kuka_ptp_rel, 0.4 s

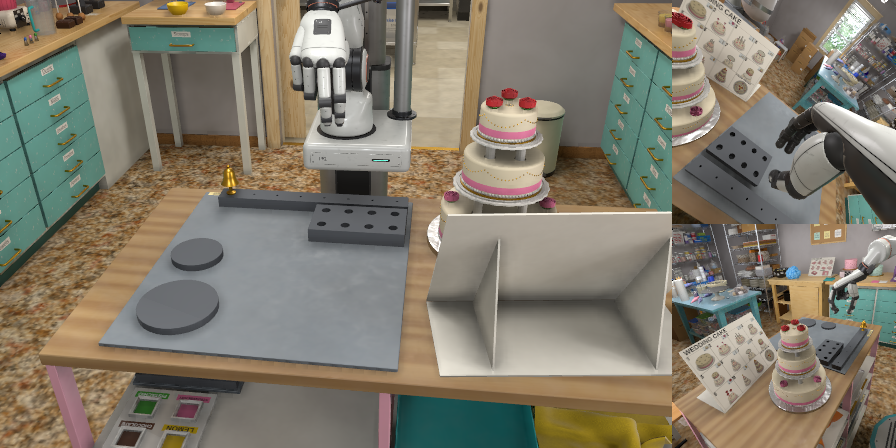R joints 1 -16 117 -8 48 -19, 545 26 256, 0 1 -100, 100 6 0, 42, tips 21 35 177, 34 98 178, 9 99 178, -14 57 94, -30 56 85. Torso joints 460. Base. Camera 1763 181 694, -86 -11 -50, -12 99 -2

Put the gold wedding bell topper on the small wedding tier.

PTP_REL {A1 14.34, A2 -0.79, A3 5.29, A4 13.31, A5 -2.48, A6 -19.69}
GRIP(42.2)
